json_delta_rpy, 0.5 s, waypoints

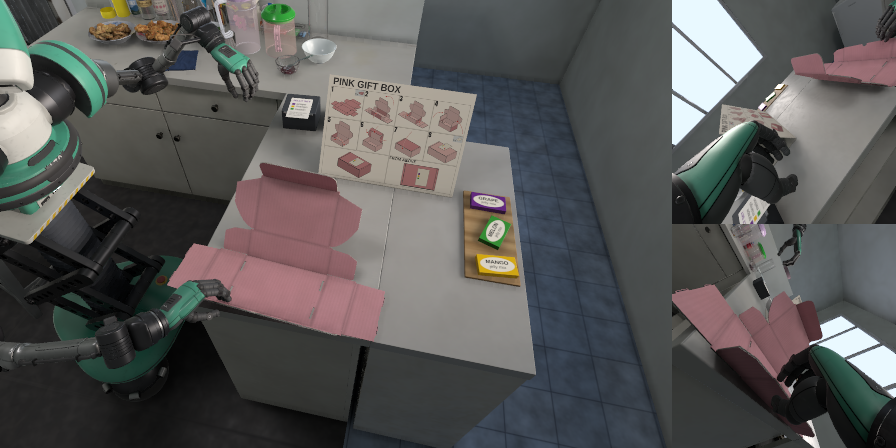R 599 -199 870, 53 35 -77, 6 89 45, 21, tips 16 29 124, 21 65 125, 4 65 125, -12 66 122, -28 67 109. L 457 381 1023, 16 -6 -99, -92 34 -17, 29, tips 15 -25 124, 21 -69 125, 4 -70 126, -13 -70 122, -28 -72 109. Base. Camera 933 -572 1672, -12 63 -76, 98 21 2

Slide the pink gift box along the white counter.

{"right": {"position": {"x": 4.7, "y": 3.0, "z": -6.8}, "grip": 0.20, "thumb": {"thumb_x": -0.8, "thumb_y": 0.3, "thumb_z": 0.4}, "index": {"index_x": 0.0, "index_y": -0.8, "index_z": 0.8}, "middle": {"middle_x": 0.0, "middle_y": -0.8, "middle_z": -0.9}, "ring": {"ring_x": 0.0, "ring_y": -1.0, "ring_z": 0.0}, "little": {"little_x": 0.1, "little_y": 0.0, "little_z": 0.0}}, "left": {"position": {"x": -0.3, "y": -0.2, "z": 0.3}, "rotation": {"roll": 0.0, "pitch": -0.1, "yaw": 0.0}, "thumb": {"thumb_x": 0.1, "thumb_y": 0.3, "thumb_z": 0.1}, "index": {"index_x": 0.0, "index_y": -0.5, "index_z": -0.1}, "middle": {"middle_x": 0.0, "middle_y": 0.3, "middle_z": -0.9}, "ring": {"ring_x": 0.0, "ring_y": 0.1, "ring_z": 0.0}, "little": {"little_x": 0.2, "little_y": -0.4, "little_z": 0.0}}, "base": {"forward": 0.0, "left": 0.1, "turn_left": 0.0}}
